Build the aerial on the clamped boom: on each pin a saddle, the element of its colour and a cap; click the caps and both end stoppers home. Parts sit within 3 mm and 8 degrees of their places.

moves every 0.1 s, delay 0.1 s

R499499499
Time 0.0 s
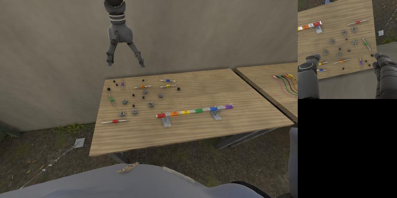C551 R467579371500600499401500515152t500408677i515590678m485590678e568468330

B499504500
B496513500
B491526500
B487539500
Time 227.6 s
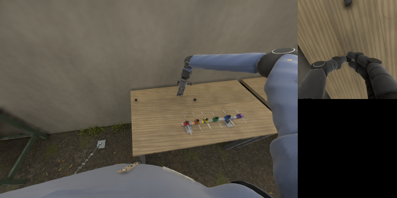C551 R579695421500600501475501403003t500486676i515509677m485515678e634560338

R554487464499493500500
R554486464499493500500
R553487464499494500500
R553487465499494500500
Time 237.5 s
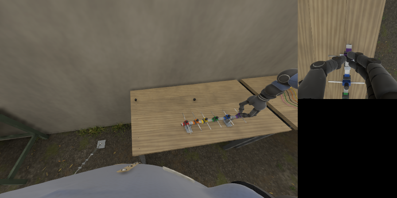C551 R686680354500600500515500401003t500486676i515508677m485514678e691550254

R499498499
hold
hold
hold
R499498499
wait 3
Rt500510496i500497499
Rt500505498i500498499m500495498
Rt500499500i500501500m500501500
Rt500498500i500502500m500502500
Rt500497500i500503500m500503500
Ri500503500m500503500
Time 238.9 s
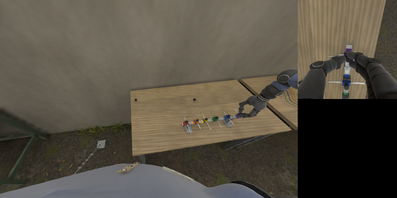C551 R687680355500600500515500401006t500484676i515509677m485516678e691550254

hold
Ri500502500
Rt500501500i500501500m500498500
R497491500t500493500i500511501m500505500
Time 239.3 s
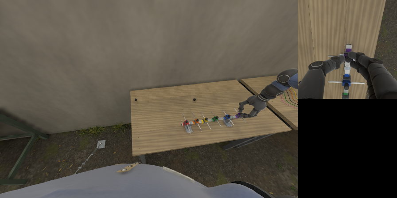C551 R687680355500600500515500401011t500482676i515512677m485519678e691550254

R495481502i500512501m500506500
R485480513500501502500t500493500
R469488528499502507500
R459500539497504512500i500502500
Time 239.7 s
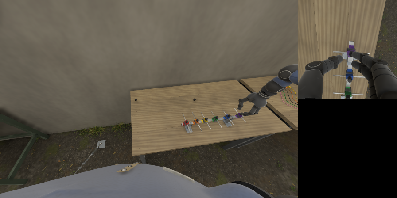C551 R680674361495600500513501401027t500474676i515523678m485524678e690549260

R456509544496505516500e483505555
R457514543495506519500e480510557
R457515542495507520500
R457515542494507520500
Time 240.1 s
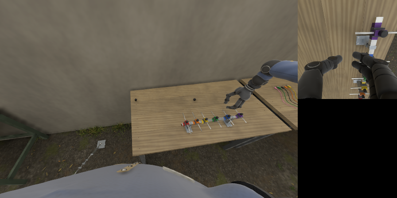C551 R664679376474596494506496400028t500474676i515524678m485524678e684550276

R456514542493507520500
R457514541493506519500
R460514538493505517500
R463513535494505516500e452530560
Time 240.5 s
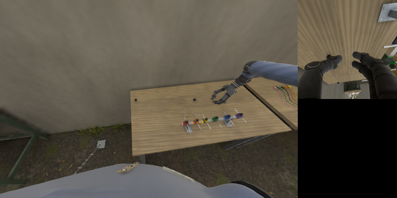C551 R646685394448584488499486401028t500474676i515524678m485524678e671560300

R465512533494505515500e447525560
R468511530494504514500e443524558
R468510529494503511500e443526550
R470510527495502508500e450527538
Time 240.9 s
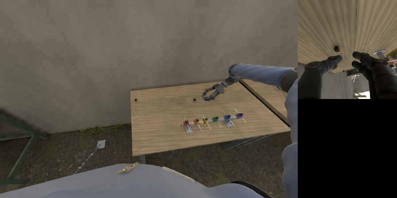C551 R631691407430570484498475403028t500474676i515524678m485524678e651570323

R474511522497501506500e458529528
R484512512e470528518
R492511504e481524509
R497509500e488519505
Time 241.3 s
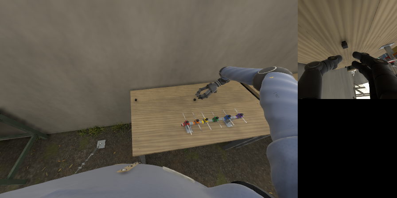C551 R623696416425564481499471404028t500474676i515524678m485524678e636579334

R498506499e491515502
R499503499e492512503
R499501498e492511504
R498500498e492511502
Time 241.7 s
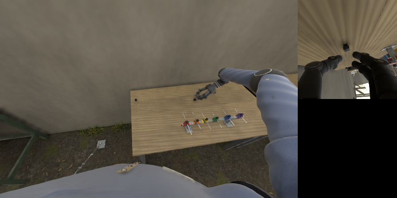C551 R623699416425564482499471404028t500474676i515524678m485524678e634582335

Re492510503
hold
hold
R499502497500501500500
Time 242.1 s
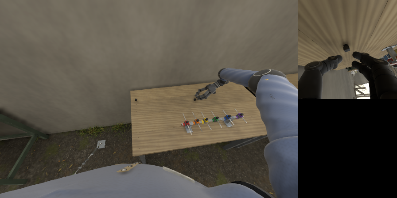C551 R623699416425564482498471404028t500474676i515524678m485524678e634582335

R498507496
R495513495500502499500
R491515495t500504500i500496500m500496500
R491512496m500495500
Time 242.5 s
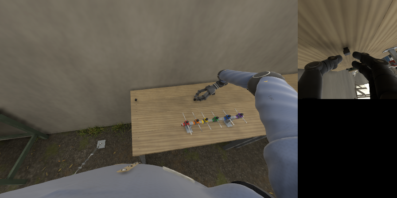C551 R622704415425564483496471404027t500474676i515524678m485524678e634585335

R493508497501501500500t500504500i500496500
R495503498t500504500i500496500m500495500
Rt500504500i500496500m500495500
Rt500504500i500496500m500495500
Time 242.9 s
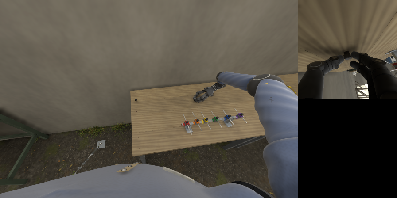C551 R620707415425564484496472404017t500479676i515519678m485518678e635588333

R499498498t500499500i500501500m500495500
Rm500495500
Rm500495500
Rm500495500
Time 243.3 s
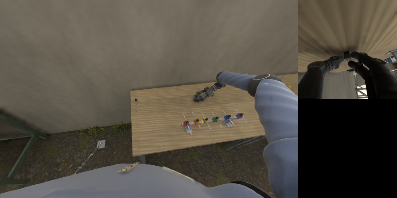C551 R620707415425565484496472404014t500479677i515520678m485512678e635588333

Rm500495500
Rt500510497i500492498m500494497
Rt500503500i500497500m500498500
Rt500501500m500499500
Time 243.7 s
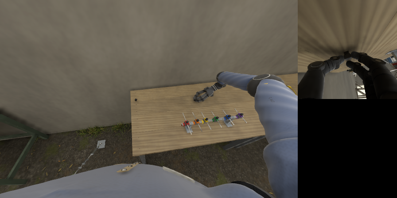C551 R620707415425565484496472404008t500482676i515519678m485506677e635588333

Rt500509496i500490496m500492497
Rt500520490i500482492m500484492
Rt500523488i500479491m500483491
Rt500521490i500477490
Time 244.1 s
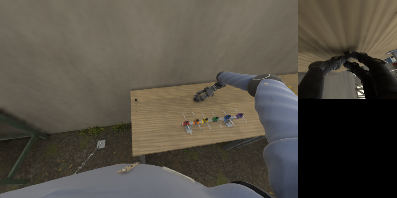C551 R620707415425565484496472404001t500485674i515519678m485498674e635588333

Ri500476490
Rm500490495
Rt500515494i500480492m500493497
Rt500512495i500482493m500495498
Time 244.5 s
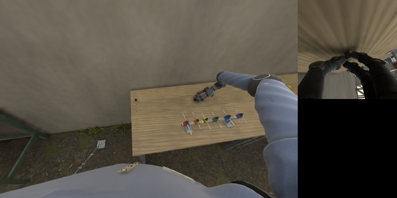C551 R620707415425565484496472404000t500485674i515519678m485497674e635588333

hold
R498498497t500513495
hold
hold
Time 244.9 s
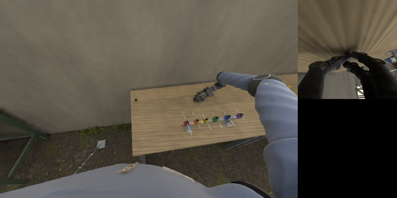C551 R620707415425565484496472404001t500485675i515519678m485497674e635587333

hold
R497488496
R495478493
R490476486500501497500t500515494i500480492m500493496
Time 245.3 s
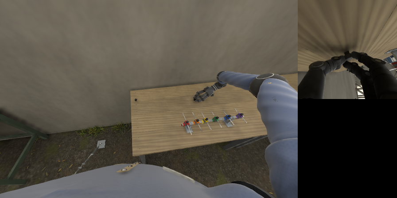C551 R619704414425565485496472404001t500485675i515519678m485497674e637586332

R482480478501501494500t500516493i500479492
R479480474501501492500t500518492i500477491m500491495e542490464
R478481473502501490500t500521490i500475489m500489493e539495462
R476484472502501488500m500488493e534494463
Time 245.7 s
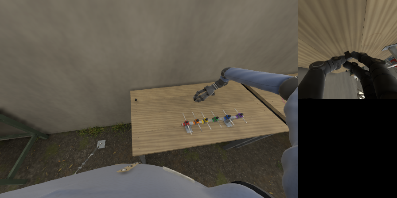C551 R613696406431572487491474404001t500485675i515519678m485497674e654578319

R474486471503501486500
R472486471503501485500
R470485468503502483500
R467484463503502480500t500518492i500476490m500490494
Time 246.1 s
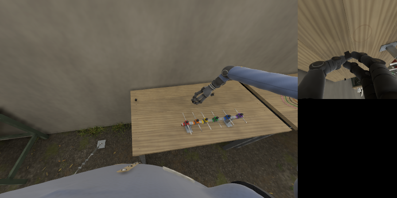C551 R603691395448585492485481403000t500485675i515519678m485497674e668573303

R463483458503502478500t500520491i500474489m500488494
R459482454503503475500
R455481452502503473500m500488493e486481523
R454482451501502473500e471479543
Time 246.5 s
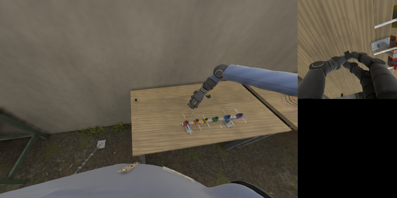C551 R588685377479598499476493403000t500485675i515519678m485496674e672567299

R459483456501502475500
R468487465500502479500
R474488472499502483500
R476491474499501485500e454480546
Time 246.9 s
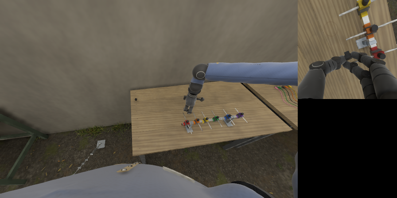C551 R575677361511599502473505404000t500485675i515519678m485496674e660558316

R477492475499501486500e445465548
R478492477499502487500e439459546
R479493478498502487500e434461543
R480492479499502487500e432465539
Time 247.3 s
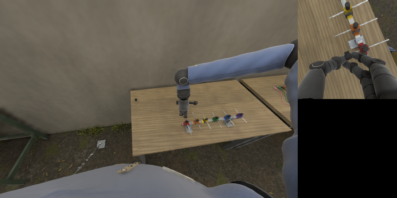C551 R565675349532595502472511405000t500485675i515519678m485496674e631542340

R481493478499502487500e428471535
R482499478498502487500e428480531
R482505479498501487500e423489529
R482509479499502487500e423497525
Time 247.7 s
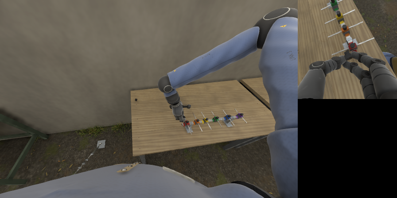C551 R559674342546589501473515405000t500485675i515519678m485496674e609534350

R481508479499502488500e424501520
R485516481499502488500e424507516
R491528488499501490500e427509512
R497534493499501493500t500518492i500475489m500489493e438510507
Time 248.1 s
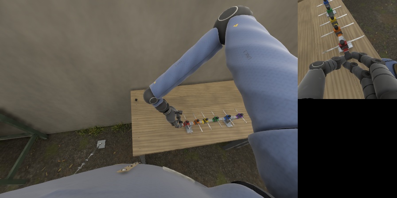C551 R554680334561579499474519405000t500485675i515519678m485496674e576534359

R500526498499501496500m500488493e458503503
R501517499t500520491i500474488m500487492e477500501
R501510499e490503500
R500506499e501503501
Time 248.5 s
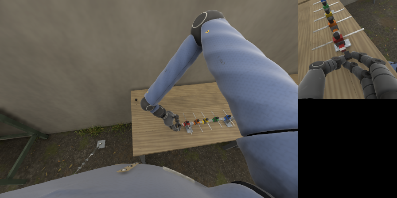C551 R555691333565576497474520405000t500485675i515519678m485496674e555537361

R499503500t500515494i500477490m500491494e504504501
R499501500t500512496i500480492m500493496
R499501499
hold
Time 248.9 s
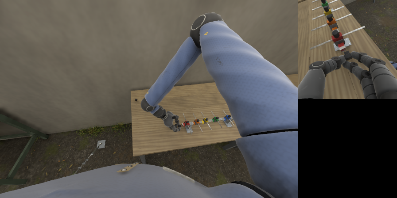C551 R555693333565576497474519406001t500484676i515519678m485496674e554538361

hold
R499499499
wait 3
Rt500513495i500479492m500492495
R499499500
hold
hold
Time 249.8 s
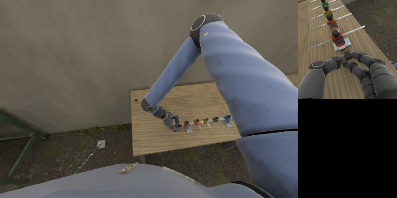C551 R555693333565576497474519405001t500484676i515519678m485496674e555539361

hold
R500499500
R501499501500499499500
R501499502500499498500
R501499502500499498500
